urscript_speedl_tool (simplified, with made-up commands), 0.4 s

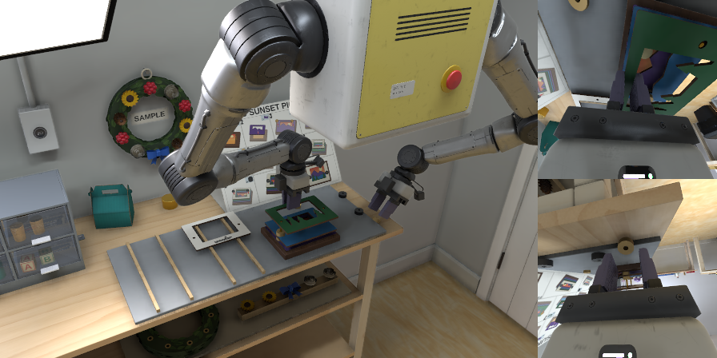R 329 771 1133, -51 81 -29, 49 0 -87, 36. L 69 721 1094, 0 100 0, 48 0 -87, 13. Base. Camera 814, 1 51 86, 100 -1 0

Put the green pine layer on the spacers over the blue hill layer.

right: speedl(in_tool([-0.005, 0.000, 0.021, 0.00, 0.00, 0.00]), a=5)
right: rq_move(157)
left: speedl(in_tool([0.000, 0.000, 0.025, 0.00, 0.00, 0.00]), a=5)
left: rq_move(255)
set_base([0.000, 0.000, 0.000])
